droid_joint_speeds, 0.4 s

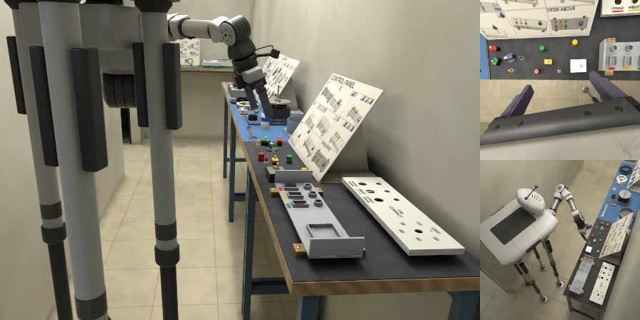R joints -25 108 69 140 82 79 -64, 463 -289 194, 21 -31 -93, -84 -55 -1, 110. Torso joints 606. Base. Camera -611 -528 405, 91 25 -32, 27 -96 3

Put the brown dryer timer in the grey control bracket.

[0.06, -0.03, 0.12, 0.07, 0.16, -0.09, -0.05, 0.35, 0.000, 0.000, 0.000, 0.000]
